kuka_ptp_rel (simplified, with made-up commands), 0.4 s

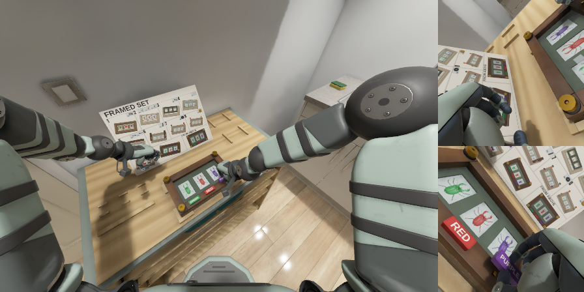R joints 137 4 32 124 12 17 -21, 441 -19 920, 0 -1 -100, 81 58 -1, 5, tips 15 26 90, 15 51 91, 5 38 53, -8 35 48. L joints 147 10 -26 116 -39 -8 -49, 477 268 971, 0 0 -100, -81 58 0, 17, tips 14 -19 90, 14 -60 92, 5 -36 62, -8 -34 56. Torso joints 717. Base. Head 0 47. Camera 134 1 1450, 68 0 -73, 0 -100 0

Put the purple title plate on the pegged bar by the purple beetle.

R: PTP_REL {A1 0.05, A2 0.02, A3 -0.01, A4 0.09, A5 -0.02, A6 0.06, A7 0.01}
R: GRIP(0.0)
R: SET_ring({ring_x 0.0, ring_y 0.9, ring_z -0.9})
L: PTP_REL {A1 0.13, A2 -0.08, A3 -0.02, A4 0.12, A5 0.14, A6 0.25, A7 0.19}
L: GRIP(17.0)
